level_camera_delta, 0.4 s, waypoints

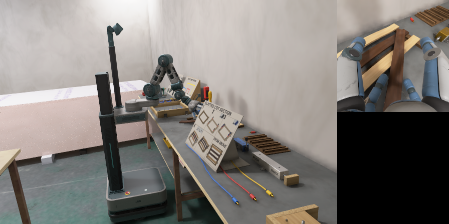R 252 520 1809, 72 62 -32, -68 53 -50, 128, tips 0 -93 157, 93 0 158, 0 53 157, -32 0 157. Base. Camera 597, -2 25 97, 100 7 0

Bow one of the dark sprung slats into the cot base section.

R500512500499500500499t500500500i500500500m500500500r500500500
